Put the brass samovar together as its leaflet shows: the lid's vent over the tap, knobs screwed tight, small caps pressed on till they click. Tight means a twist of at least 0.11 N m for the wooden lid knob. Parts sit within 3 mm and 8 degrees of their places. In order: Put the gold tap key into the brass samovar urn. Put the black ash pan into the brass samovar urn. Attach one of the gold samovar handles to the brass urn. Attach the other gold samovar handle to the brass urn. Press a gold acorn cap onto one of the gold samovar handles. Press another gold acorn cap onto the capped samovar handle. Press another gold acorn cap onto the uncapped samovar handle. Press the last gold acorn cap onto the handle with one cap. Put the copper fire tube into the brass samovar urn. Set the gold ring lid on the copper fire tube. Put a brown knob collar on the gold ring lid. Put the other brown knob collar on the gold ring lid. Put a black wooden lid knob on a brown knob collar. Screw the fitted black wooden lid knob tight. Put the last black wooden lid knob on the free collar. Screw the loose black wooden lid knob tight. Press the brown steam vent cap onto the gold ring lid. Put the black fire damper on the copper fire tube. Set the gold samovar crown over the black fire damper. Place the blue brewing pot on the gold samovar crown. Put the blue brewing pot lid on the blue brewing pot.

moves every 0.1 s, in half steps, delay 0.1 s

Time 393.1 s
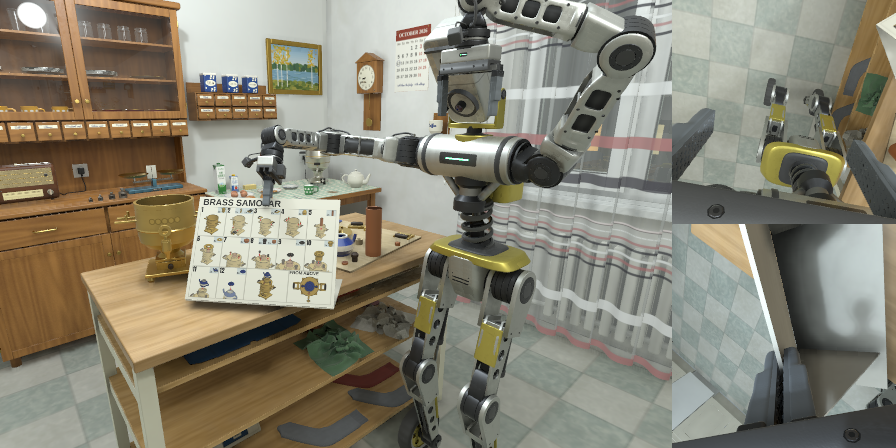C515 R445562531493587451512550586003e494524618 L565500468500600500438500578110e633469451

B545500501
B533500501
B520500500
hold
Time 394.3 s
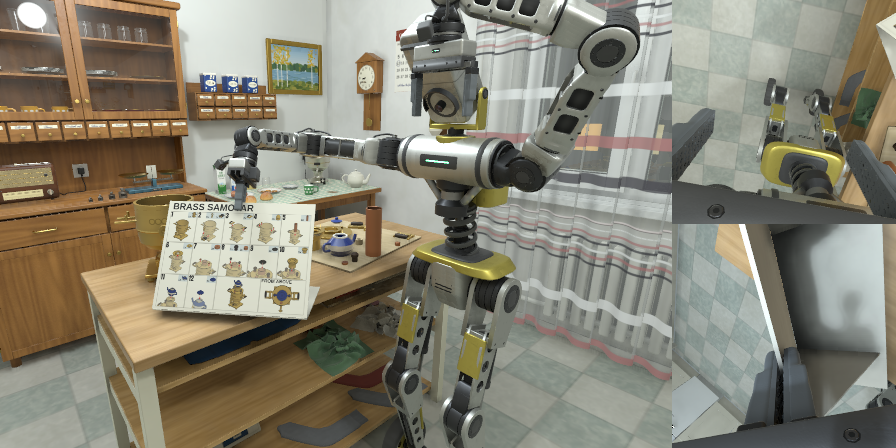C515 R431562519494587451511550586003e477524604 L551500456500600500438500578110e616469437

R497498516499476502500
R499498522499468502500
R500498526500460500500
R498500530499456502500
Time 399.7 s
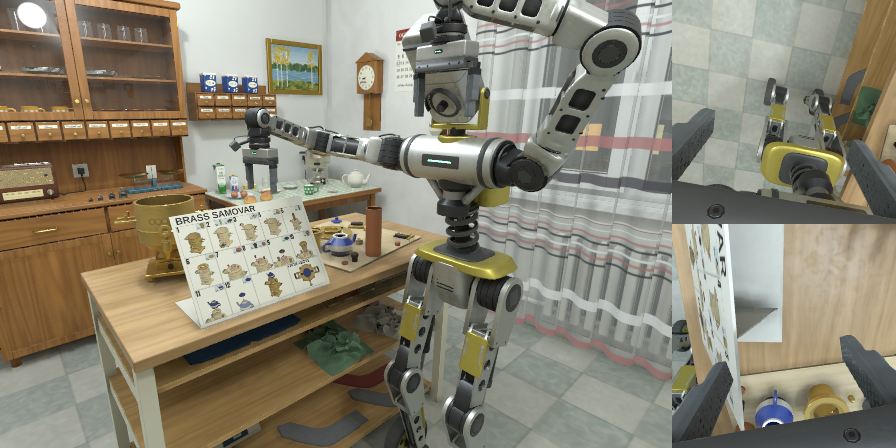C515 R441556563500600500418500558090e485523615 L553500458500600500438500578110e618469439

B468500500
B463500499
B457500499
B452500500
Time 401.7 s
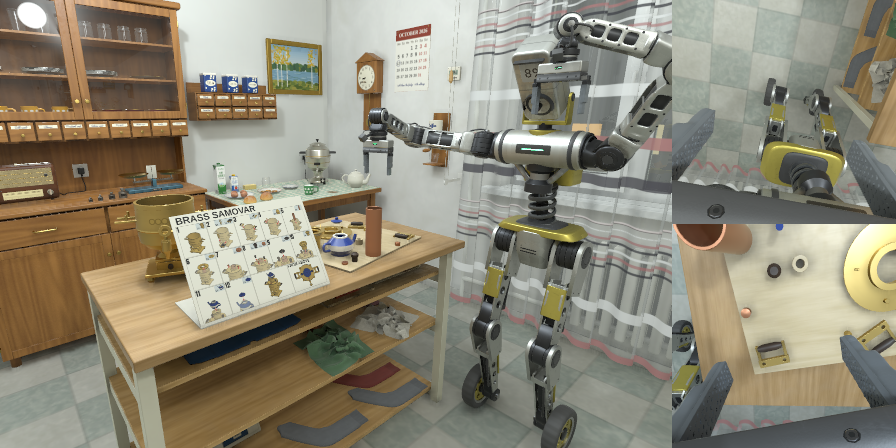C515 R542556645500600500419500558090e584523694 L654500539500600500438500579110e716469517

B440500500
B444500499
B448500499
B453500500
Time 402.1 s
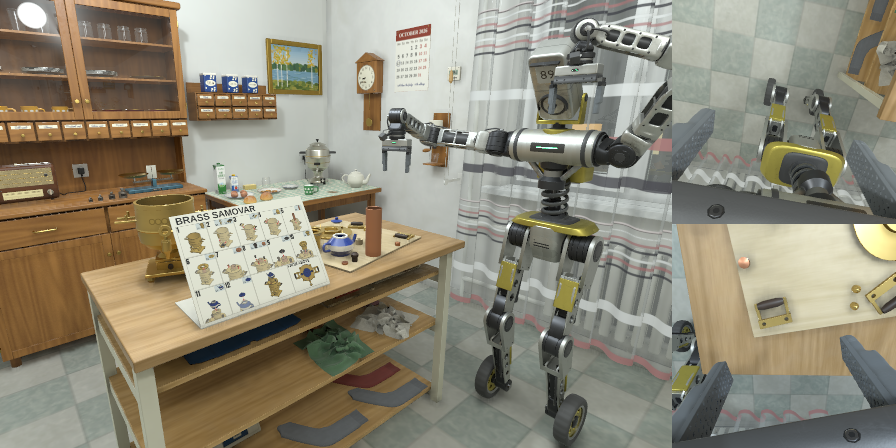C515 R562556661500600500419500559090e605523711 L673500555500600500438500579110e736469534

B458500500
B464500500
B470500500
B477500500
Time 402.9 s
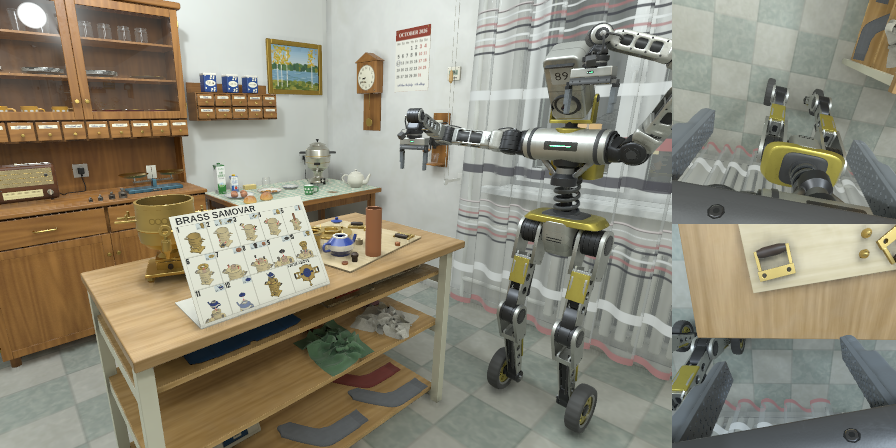C515 R580556676500600500419500559090e626523727 L692500570500600500438500579110e756469550

hold
hold
hold
R499514497
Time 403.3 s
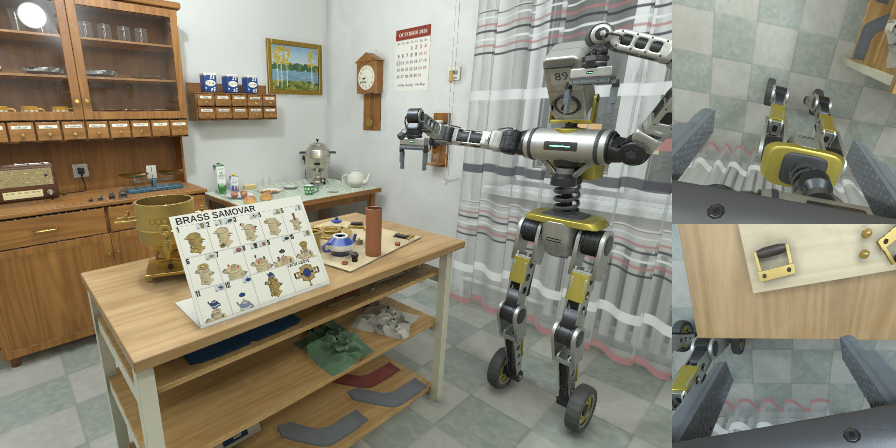C515 R580556676500600500419500559090e626523727 L692500569500600500438500579110e756469550

R498532495
R496554494
R495568491
R494584489
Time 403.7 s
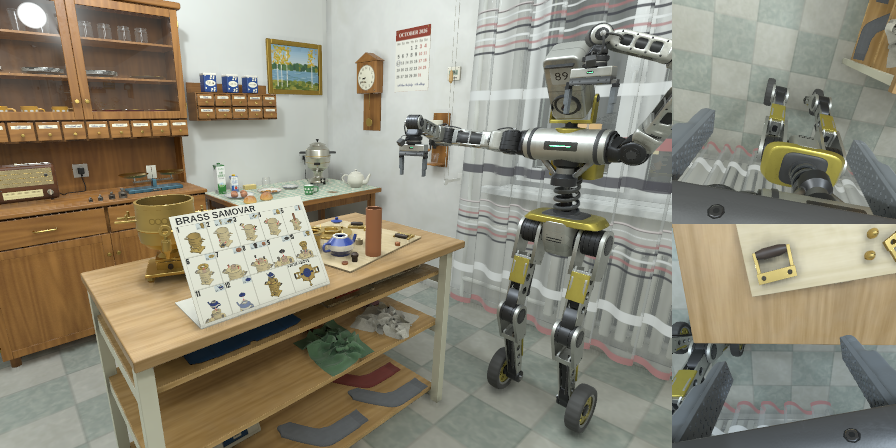C515 R580564675500600500419500559090e626524727 L692500569500600500438500579110e756469550

R492594488
R490598487
R491598485
R493598486
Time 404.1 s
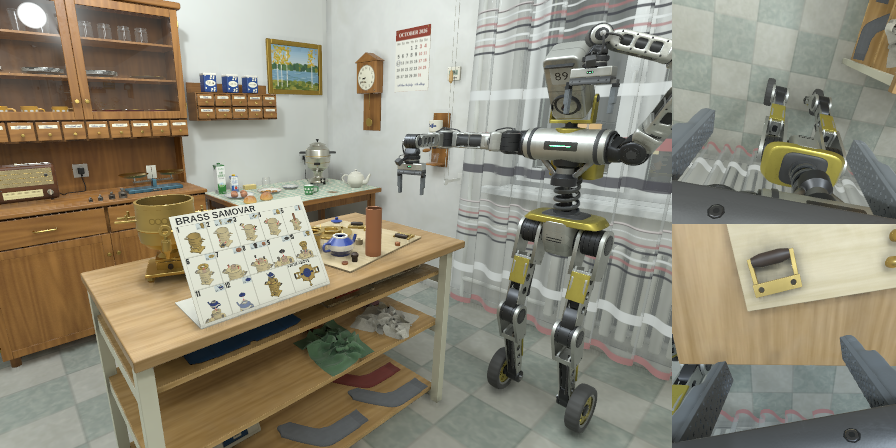C515 R578584672500600500419500558090e625528727 L692500570500600500438500579110e756469550

R492596488
R493586491e486510481
R495574491499498502500
R496554494
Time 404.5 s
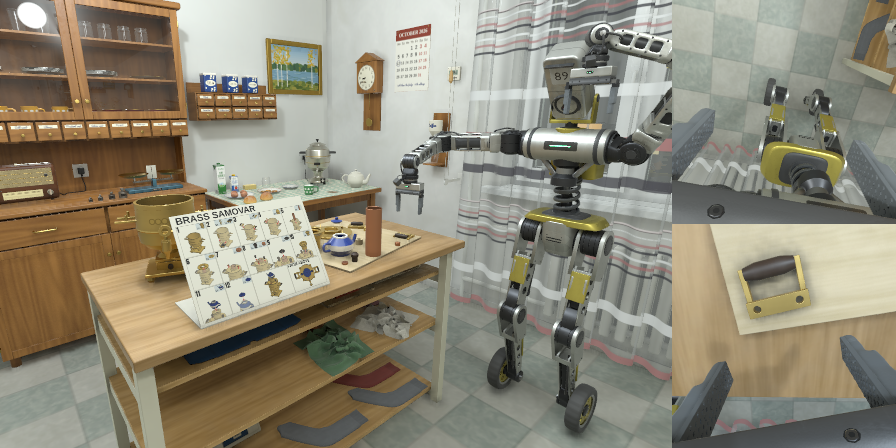C515 R576604670500600500419500558090e622531723 L692499570500600500438500579110e756469550

R499538497
R500518500
R500506500
hold
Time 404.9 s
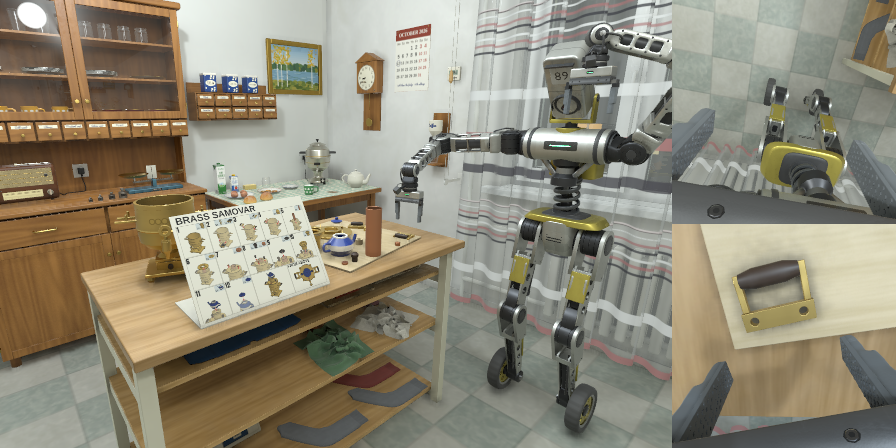C515 R576610669500600500418500558090e621533721 L692500569500600500438500579110e756469550

hold
hold
hold
R498498499
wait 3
R496510494
R493522486
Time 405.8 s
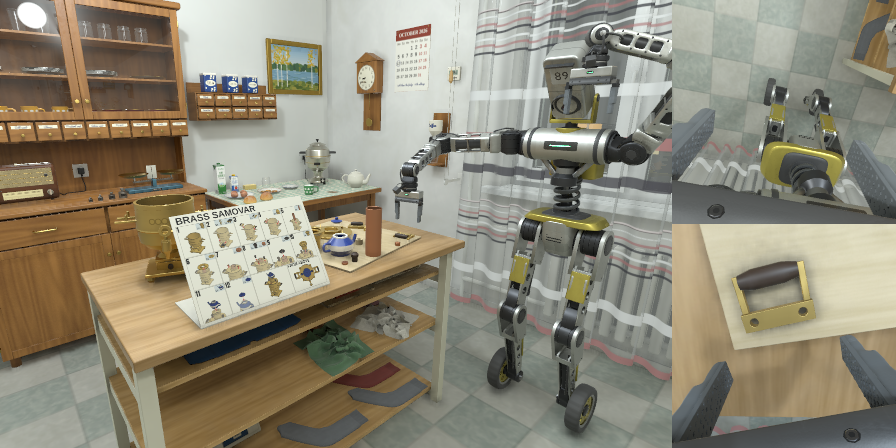C515 R576610669500600500418500558090e621533720 L692500569500600500438500579110e756469550

R489536480
R487546479
R491550485
R494546493
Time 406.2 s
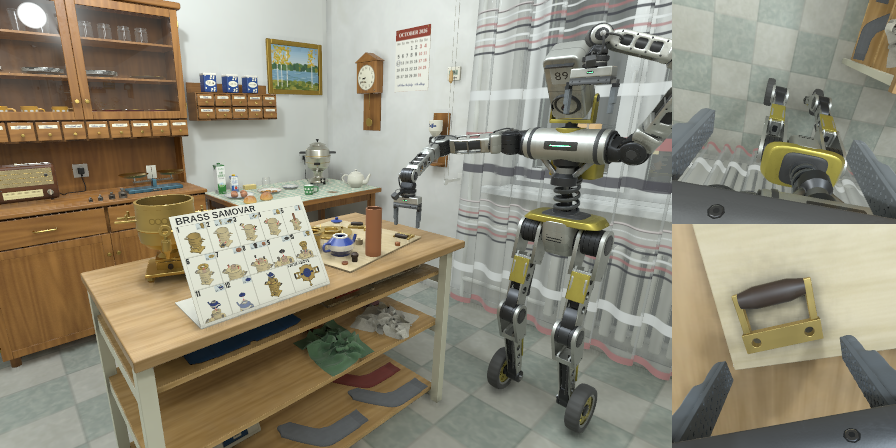C515 R574617665500600500418500558090e618535715 L692500569500600500438500579110e756469550

R498536499
R500526500
R500516500
hold
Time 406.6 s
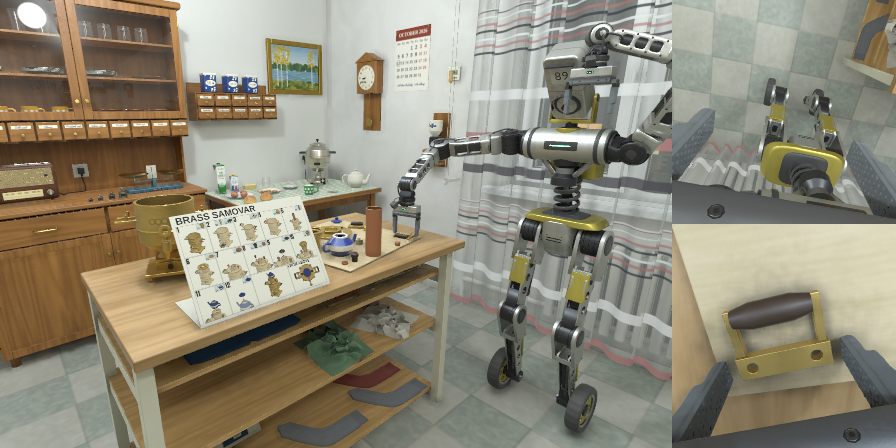C515 R573625665500600500418500558090e617538712 L692500569500600500438500579110e756469550

hold
R500500500500500500460
R500500500500500500460
R500500500500500500460
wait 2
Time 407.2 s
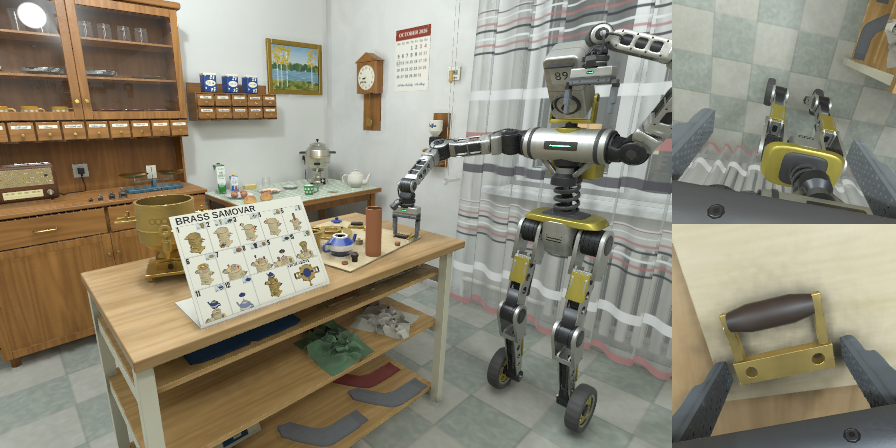C515 R573626664500600500418500558075e617539712 L692500569500600500438500579110e756469550

R500500500500500500460
R498500499500500500490
R498500499500500500490
R500500500500500500490
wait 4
R500482500
R500460500
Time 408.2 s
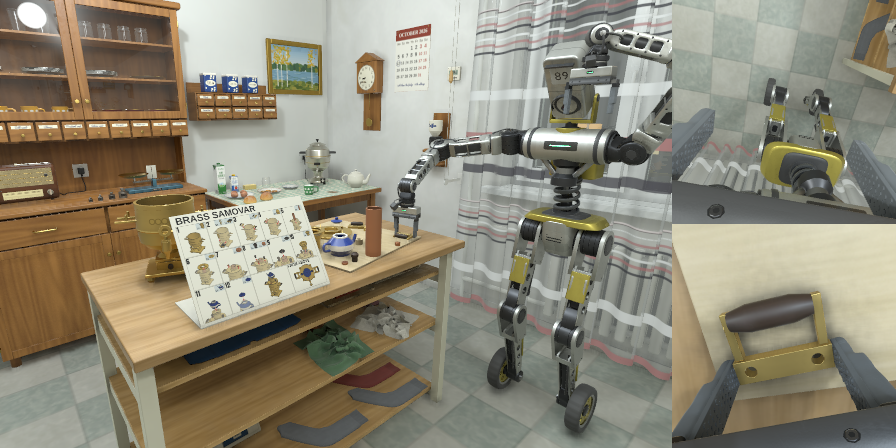C515 R573626664500600500418500558076e617539712 L692500569500600500438500579110e756469550

R498434506
R498420521500502500500
R492416544500510500500
R489422571500518500500
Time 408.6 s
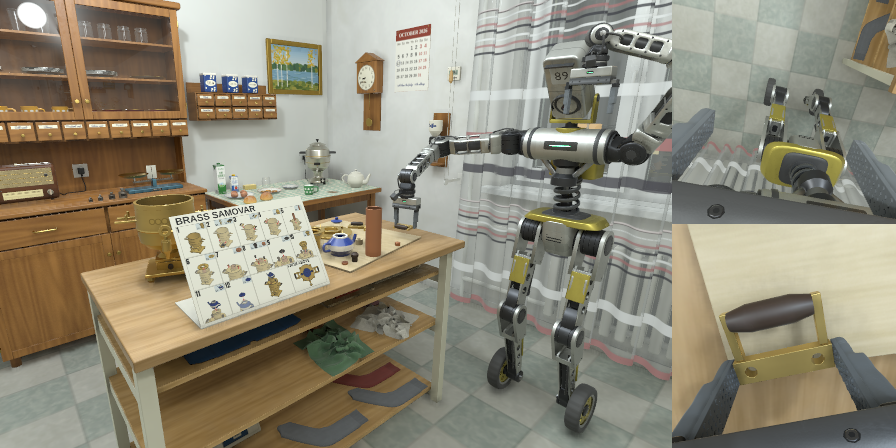C515 R573614666499600500419500558076e619535716 L692500569500600500438500579110e756469550

R484432587500520500500
R484438593501520498500
R475438592501520498500
R466436588500522500500
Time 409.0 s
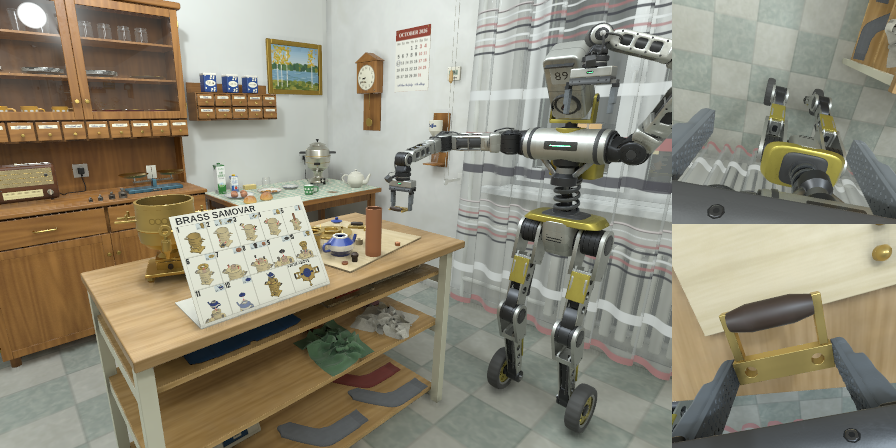C515 R570599683500600500427500569076e625531727 L692500570500600500438500579110e756469550

R462436584500522500500
R460436583500522500500
R463436584500520500500
R471438588502520501500
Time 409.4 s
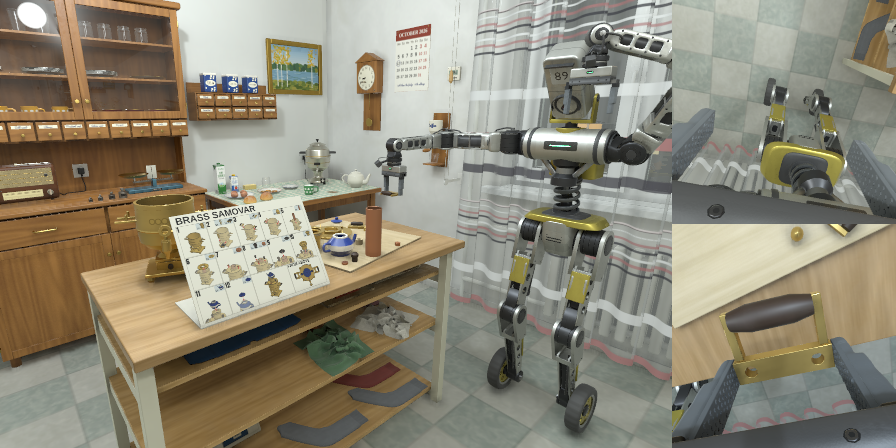C515 R562585702501600500439501579076e628529731 L692500570500600500438500579110e756469550

R480440592502520501500
R487442595502520501500
R495442598499520502500
R501446598501518503500
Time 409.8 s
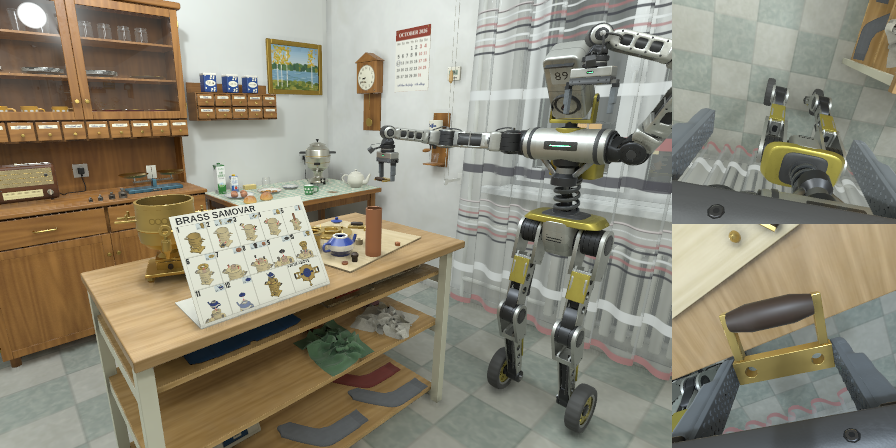C515 R558573721501600500452500587076e628527731 L692500569500600500438500579110e756469550

R509454591502516501500
R511462579503512499500
R509470559500510500500
R503480538500506500500
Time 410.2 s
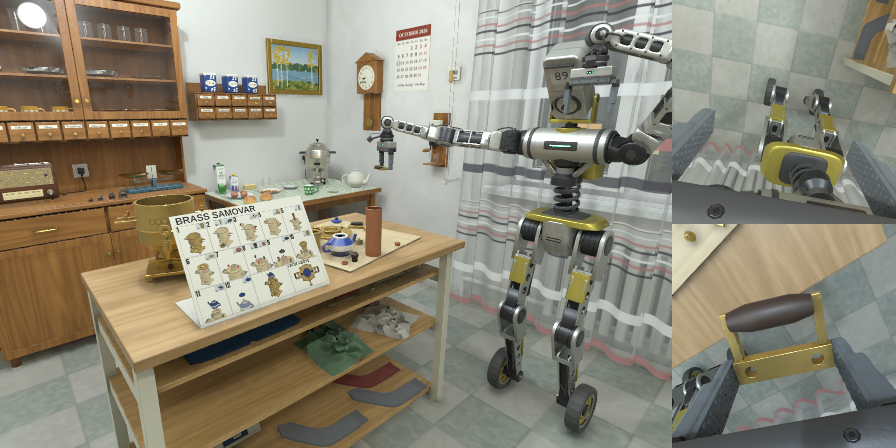C515 R559563740500600500462500593076e629525731 L692500570500600500438500579110e756469550

R498488519
R498496506502500501500
hold
hold
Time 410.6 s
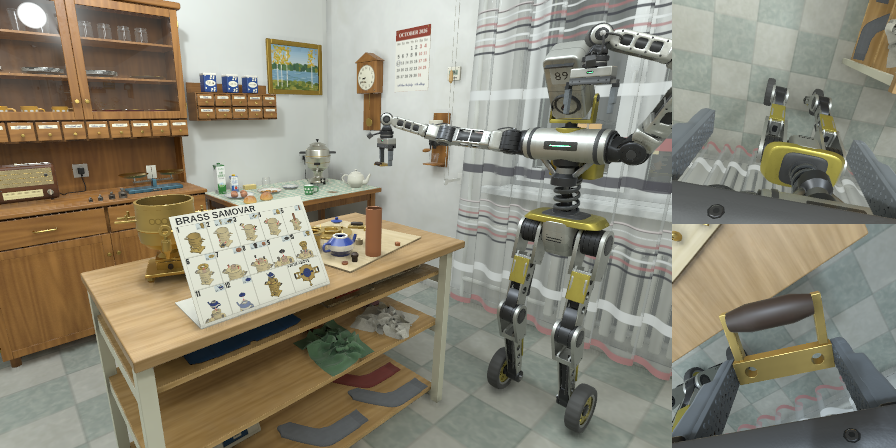C515 R560560746500600500465500594076e627524729 L692500569500600500438500579110e756469550

hold
B502500500
B506500500
B511500500
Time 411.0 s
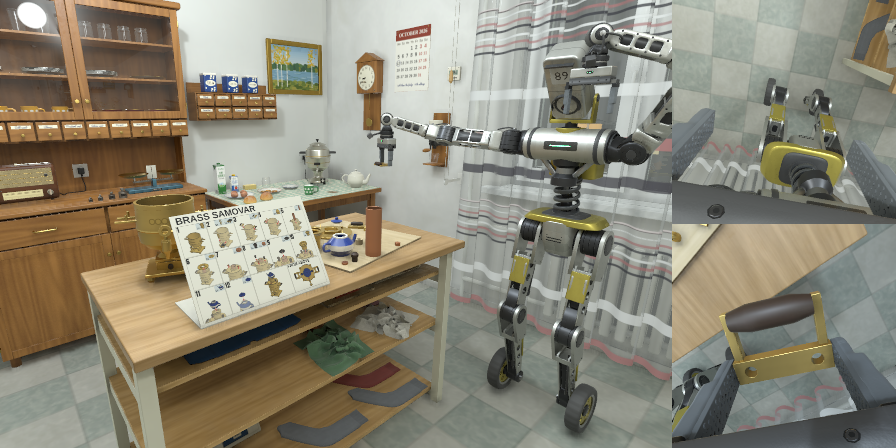C515 R560560746500600500465500594076e627524730 L692500569500600500438500579110e756469550

B515500500
B519500500
B523500500
B527500501
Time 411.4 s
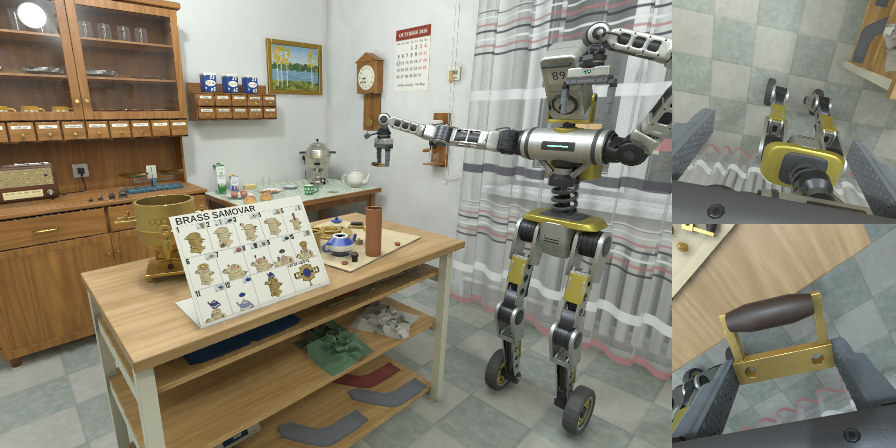C515 R555560742500600500465500594076e623524726 L687500566500600500438500579110e752469546

B531500501
B535500500
B539500500
B543500500
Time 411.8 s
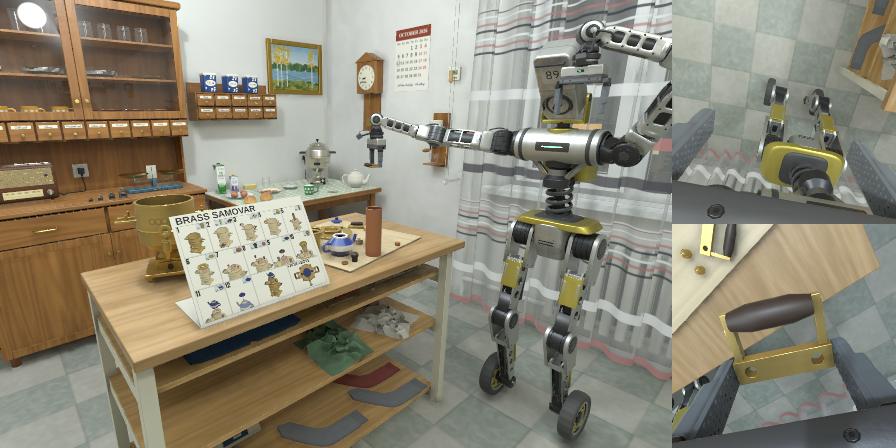C515 R545560734500600500465500594076e613524718 L677500558500600500438500579110e742469538

B546500501
B549500501
B553500501
B556500500
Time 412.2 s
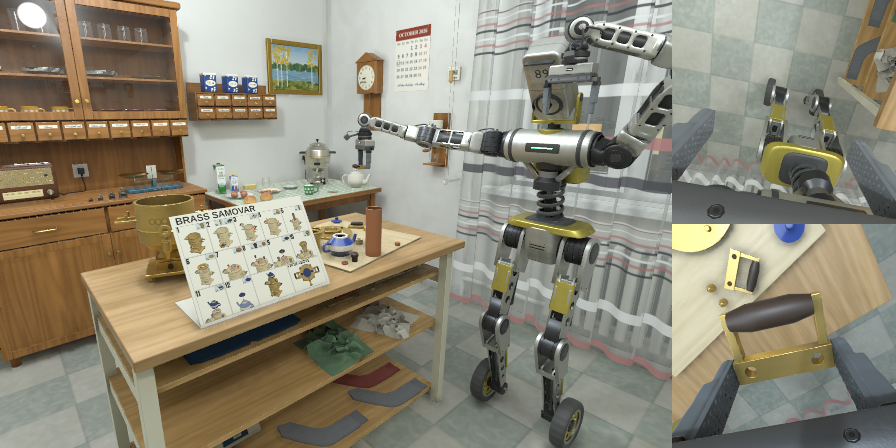C515 R529560721500600500465500593076e597524706 L662500546500600500438500578110e727469526

B559500500
B561500500
B564500501
B566500501
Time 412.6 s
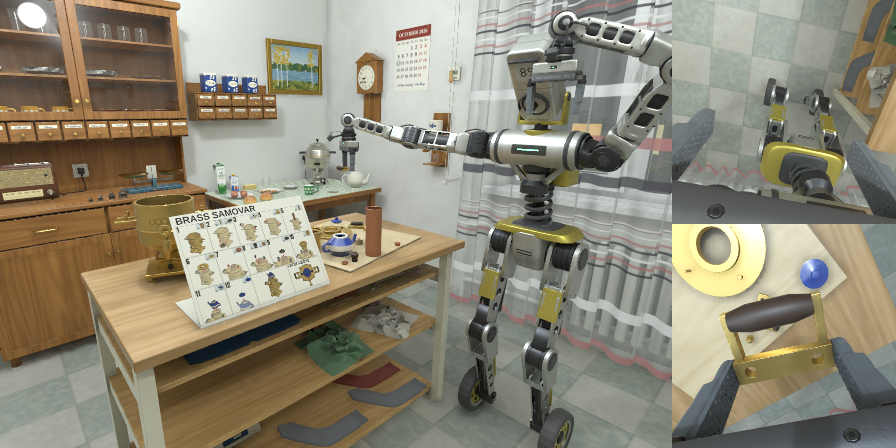C515 R510560706500600500464500593076e578524690 L643500530500600500438500578110e707469511

B569500501
B571500501
B572500501
B573500501
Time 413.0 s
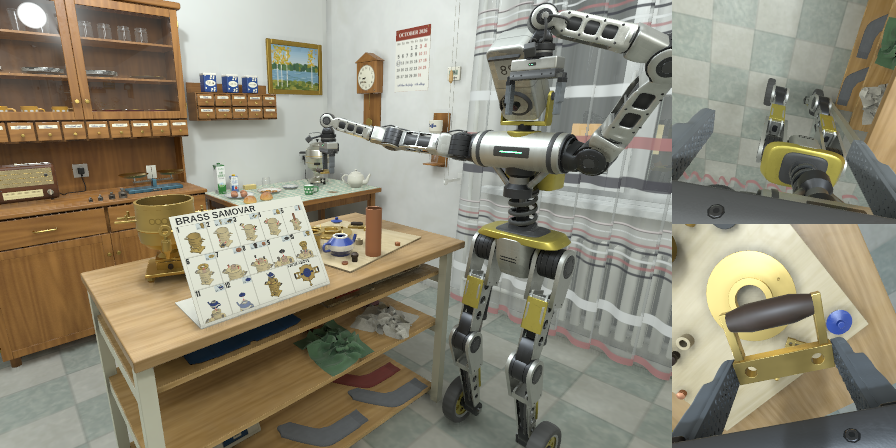C515 R484560685500600500464500593076e549524667 L617500509500600500438500578110e679469488

B575500500
B576500500
B577500501
B577500501
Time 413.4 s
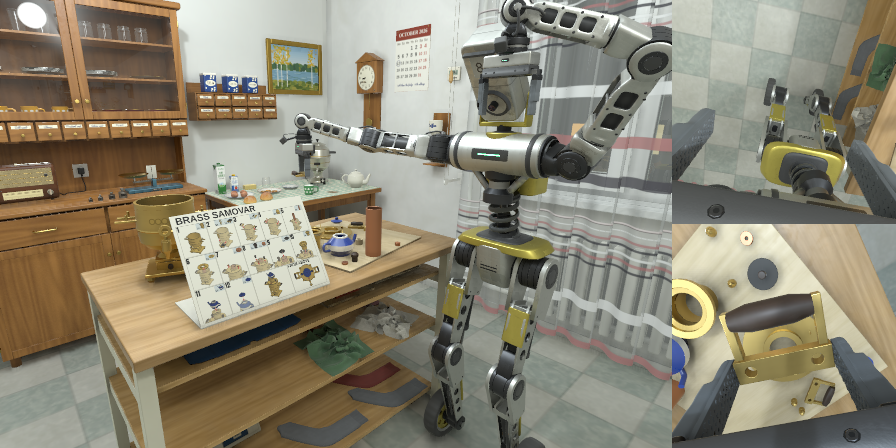C515 R462560667500600500464500593076e530524652 L595500492500600500438500578110e660469473

B577500501
B577500501
B578500501
B577500501
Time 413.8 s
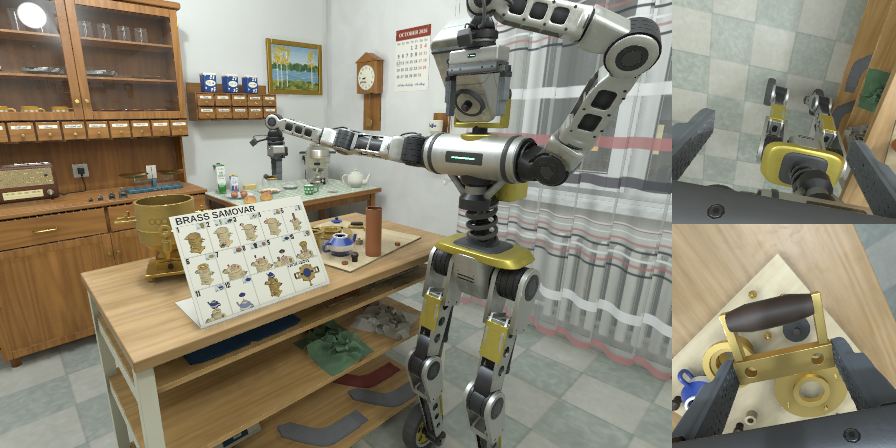C515 R436560646500600500464500593076e504524631 L570500471500600500437500578110e635469452

B576500501
B575500500
R502498501 B575500500
B573500501
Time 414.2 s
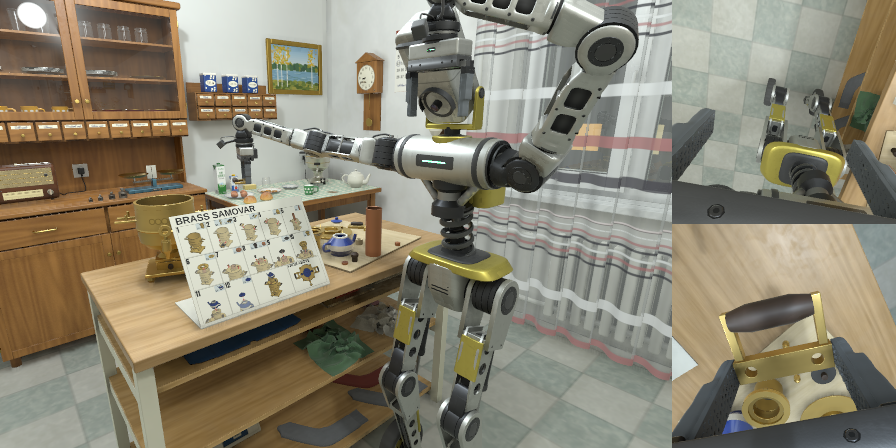C515 R410560625500600500464500593076e479524610 L545500451500600500437500578110e610469432

B571500501
B569500501
B567500501
B565500501
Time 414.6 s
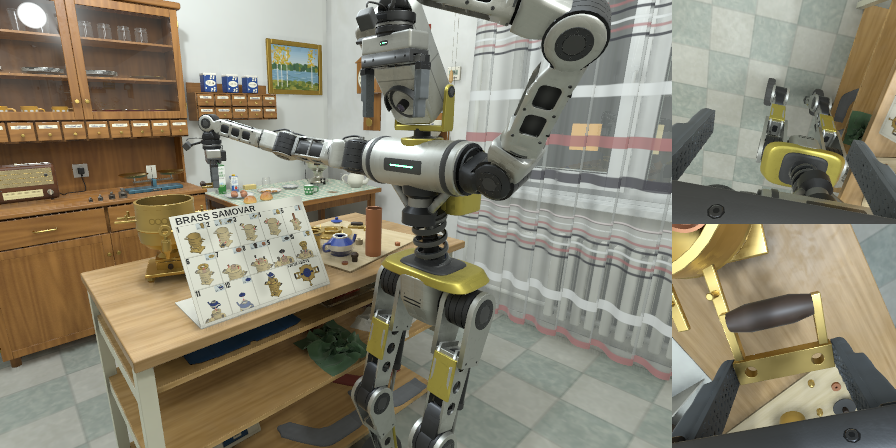C515 R387560605500600500463500593076e455524591 L521500431500600500437500578110e586469413

B563500500
B560500500
B557500500
B554501501
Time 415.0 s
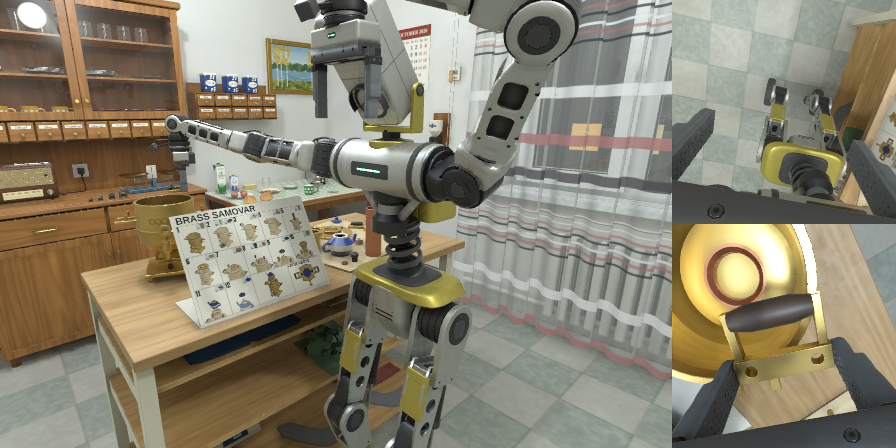C515 R365560588500600500463500593076e434524573 L500500414500600500437500578110e566469396

B551501501
B548500501
B544499500
B541500500
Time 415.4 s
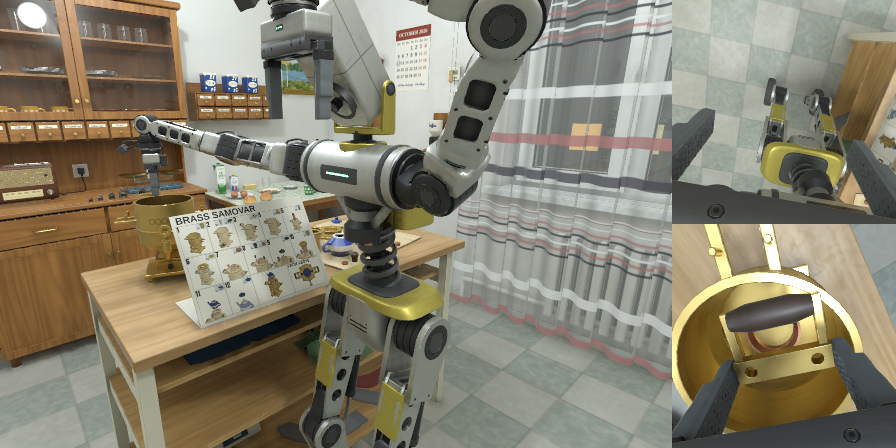C515 R348560573500600500463500593076e417524559 L484500400500600500437500577110e549469382

B537500500
B533500501
B528500501
B524500500
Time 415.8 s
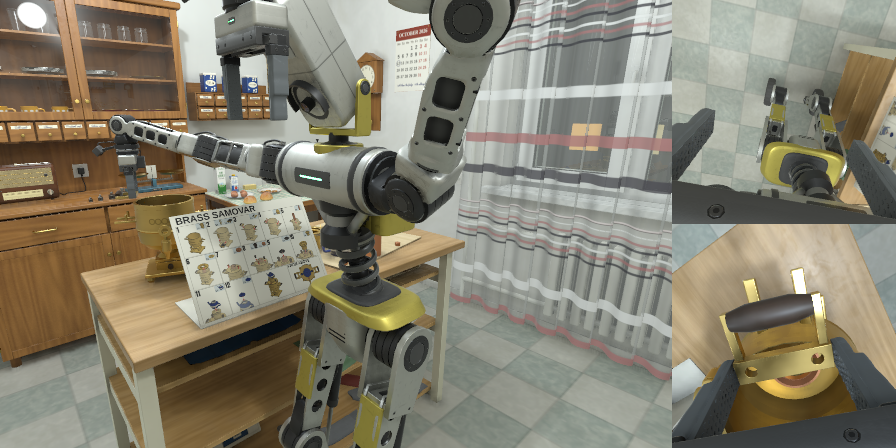C515 R336560563500600500463500593076e404524549 L471500390500600500437500577110e536469371

B521500500
B517500500
B512500500
B508500500
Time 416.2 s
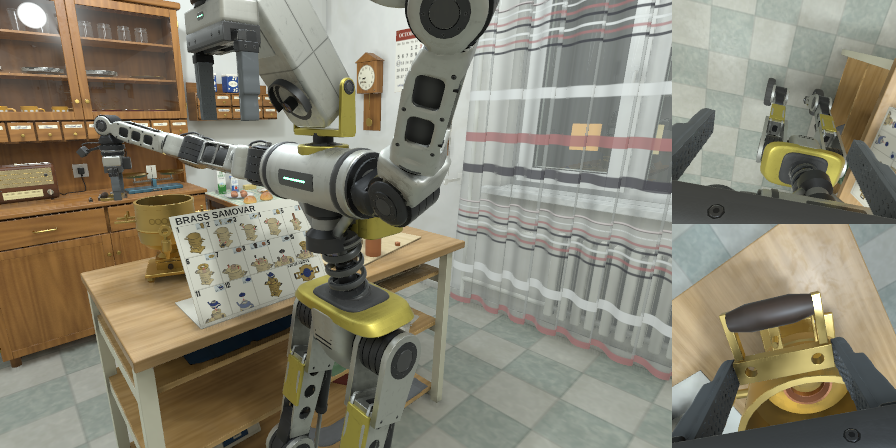C515 R329560557500600500463500593076e397524543 L464500384500600500437500577110e529469366

hold
hold
hold
hold
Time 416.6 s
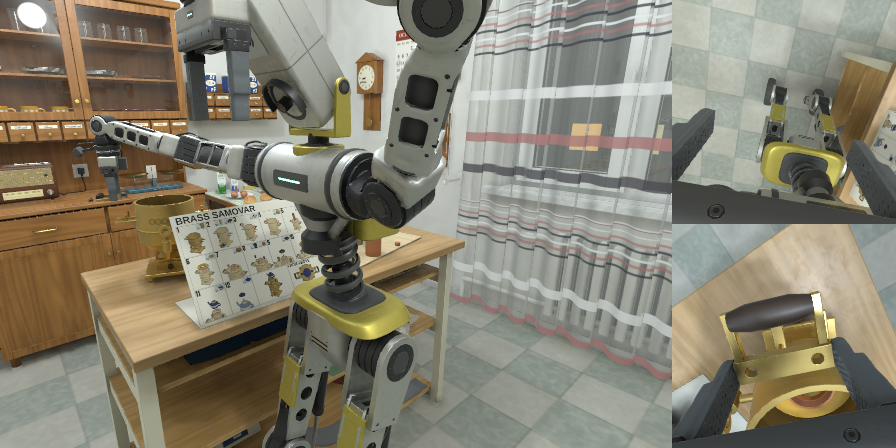C515 R327560556500600500463500593076e395524542 L462500383500600500437500577110e528469364

hold
hold
R504510506
R509524515
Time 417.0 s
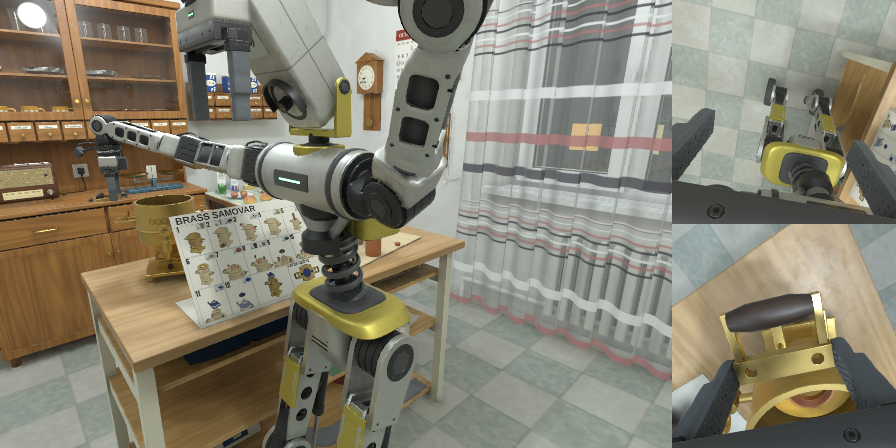C515 R327560556500600500463500593076e395524542 L463500383500600500437500577110e528469364

R515540526500502500500
R517546527499504502500
R513540521
R506530511
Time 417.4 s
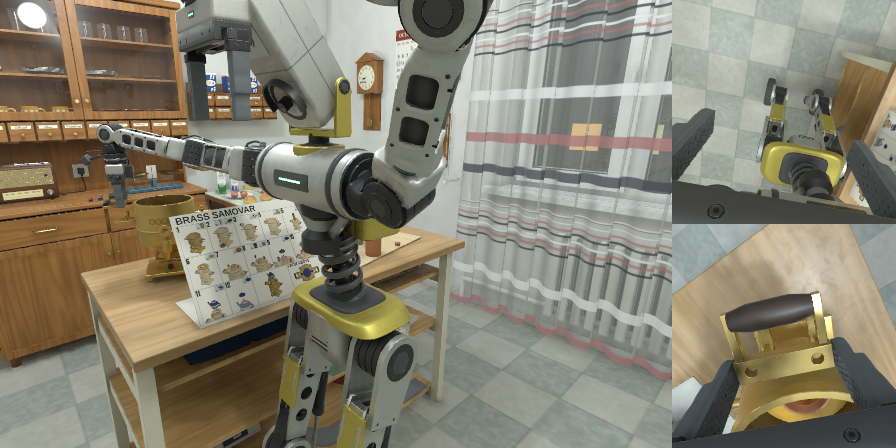C515 R330568560500600500464500593076e399526546 L463500383500600500437500577110e528469364

R501516503
R500506500
hold
hold
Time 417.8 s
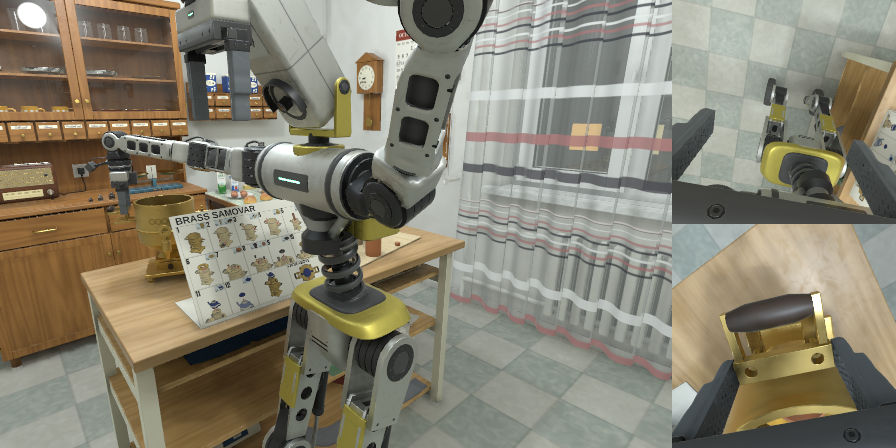C515 R330572562499600500464500593076e401527548 L463500383500600500437500577110e528469364

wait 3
R500500500
R500504500
R500506500
R502508501
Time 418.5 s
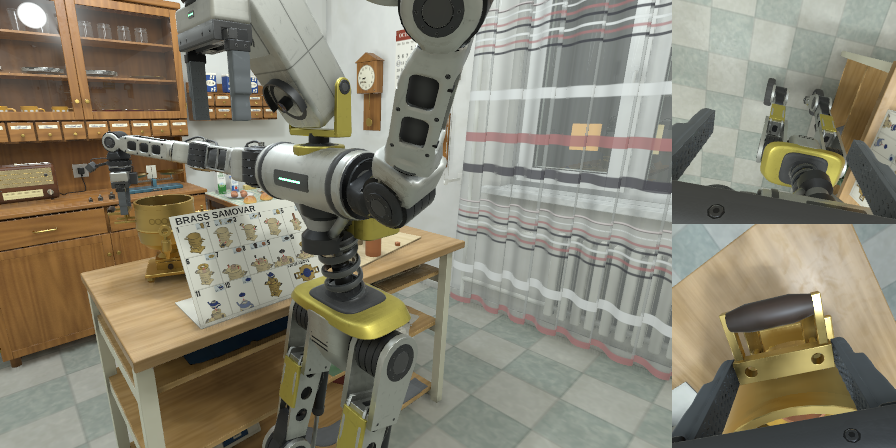C515 R330572562499600500464500593076e401527548 L463500383500600500437500577110e528469364

R502508501
hold
hold
hold
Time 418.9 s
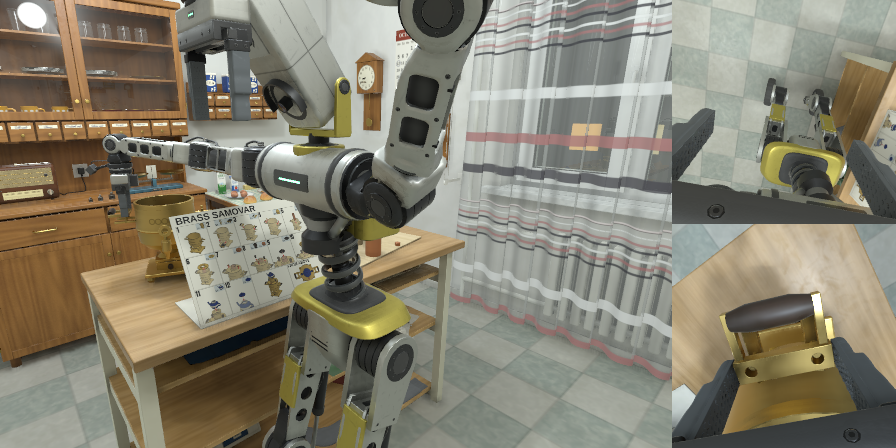C515 R331574562499600500465500594076e401527549 L463500383500600500437500577110e528469364

R500514500
R500526500
R500520500
hold
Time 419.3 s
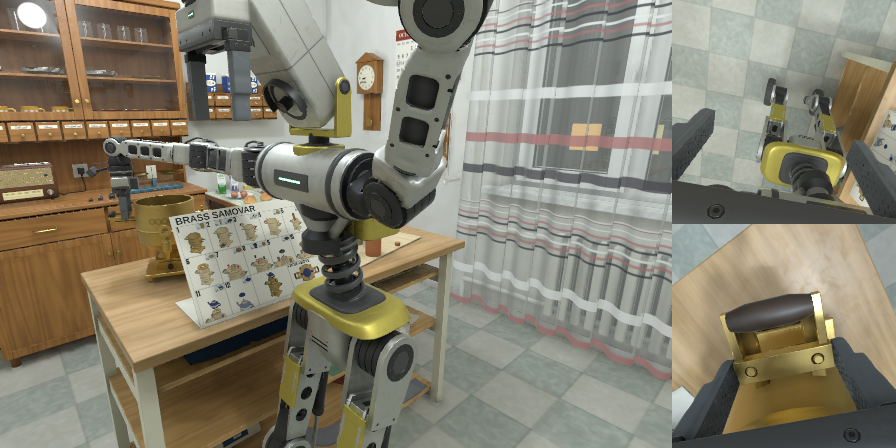C515 R330577562499600500465500594076e402528549 L463500383500600500437500577110e528469364

hold
R502500501500500500514
hold
hold
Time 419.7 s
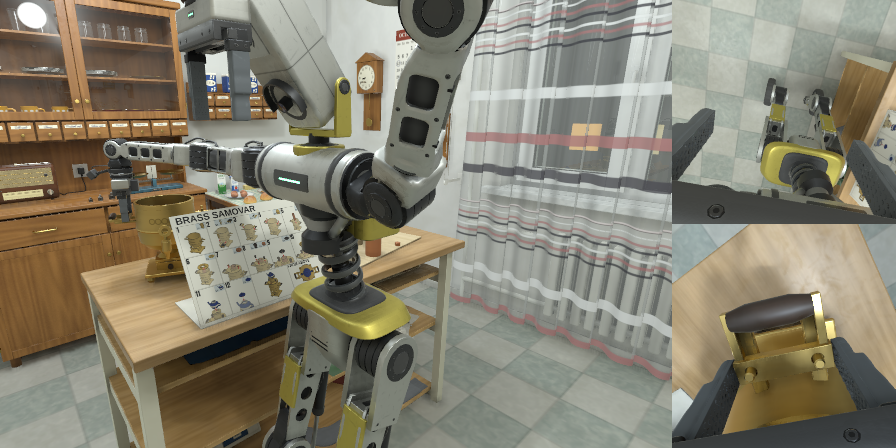C515 R331578562499600500465500594083e402528549 L463500383500600500437500577110e528469364

hold
R499496497
R499482497
R499466497500498500500
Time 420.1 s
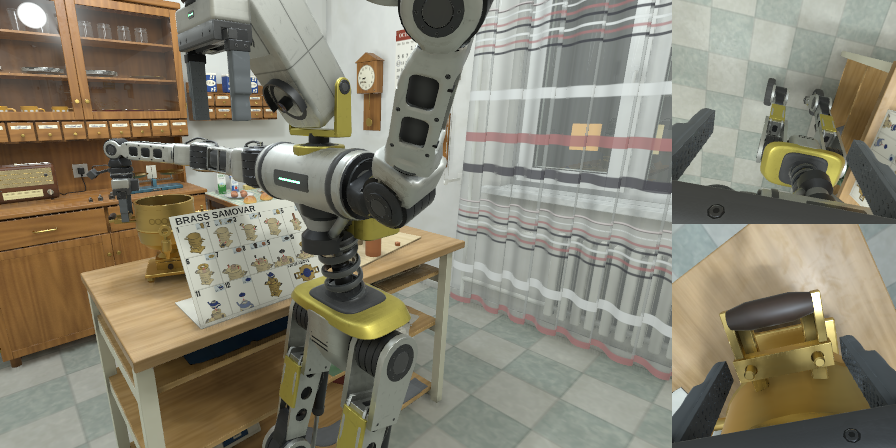C515 R331577562499600500465500594090e402528549 L463500383500600500437500577110e528469364

R499452493500488500500
R496444485500472500500
R491450474501448498500
R488462467501426498500
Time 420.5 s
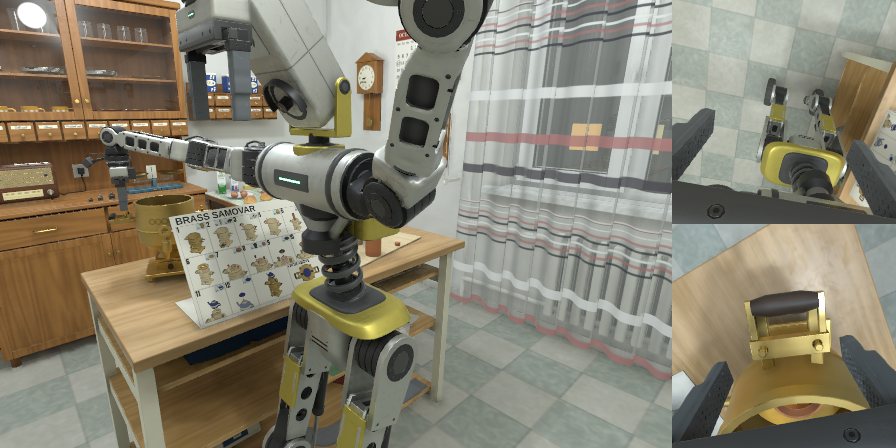C515 R330566559500600500446500584090e399526546 L463500383500600500437500577110e528469364

R487470464502416501500
R487470464502416501500
R489472465500422500500
R490476467500432500500
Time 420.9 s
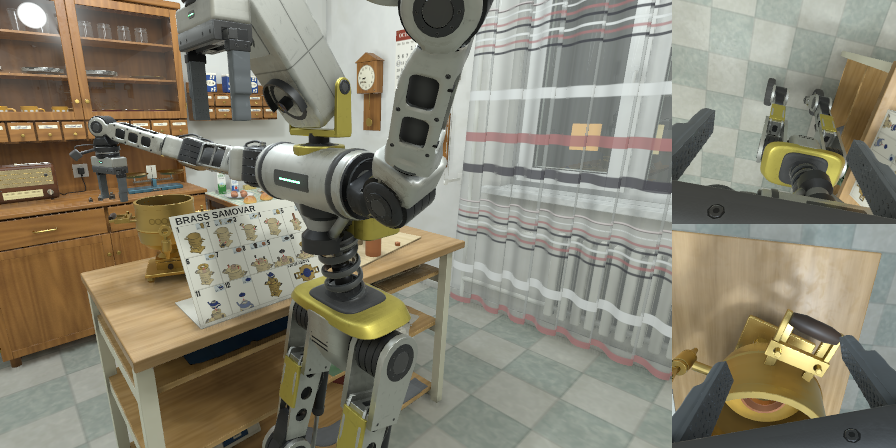C515 R327560552500600500411500545090e397525543 L463500383500600500437500577110e528469364

R492482477500450500500
R496488485500466500500
R497494492500482500500
R499498497
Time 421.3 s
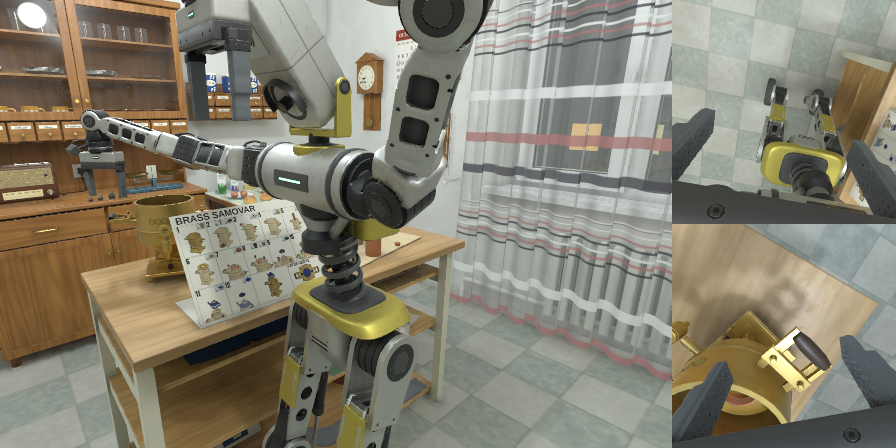C515 R326556547500600500401500513090e394524540 L463500383500600500437500577110e528469364

hold
hold
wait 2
R502502501
hold
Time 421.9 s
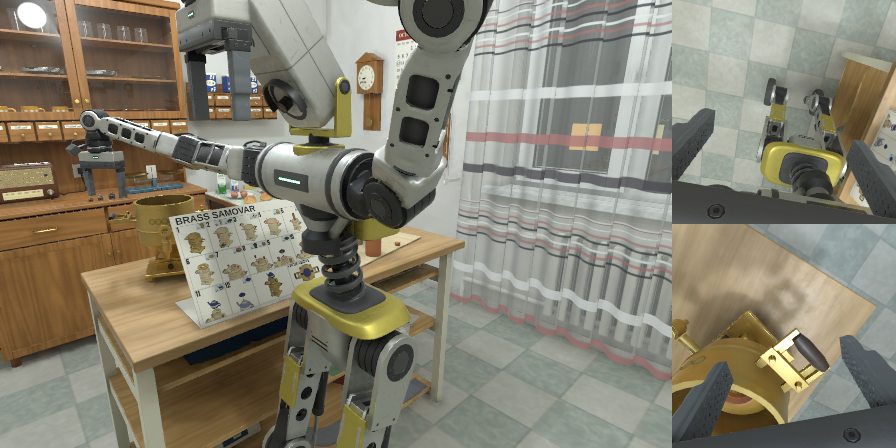C515 R326556547500600500401500512090e394524540 L463500383500600500437500577110e528469364

hold
hold
hold
B495500500
B488500500
